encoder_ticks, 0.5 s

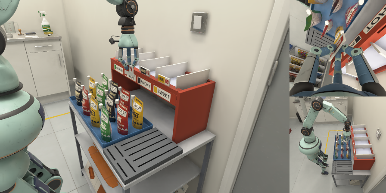R joints 3 26 102 -7 48 2, 483 -50 317, -3 -9 -100, 100 -1 -3, 0, tips 0 -11 146, 5 4 145, -6 4 145. Torso joints 306. Base. Camera 57 -773 571, 52 73 -44, 82 -58 2
2085,2339,3207,1973,2598,2067,0,0,-11,146,5,4,145,-6,4,145,306,0,0,2048

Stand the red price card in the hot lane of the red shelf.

1962,2436,2996,1959,2728,2186,12,0,7,136,-16,-10,129,15,-9,129,306,0,0,2048
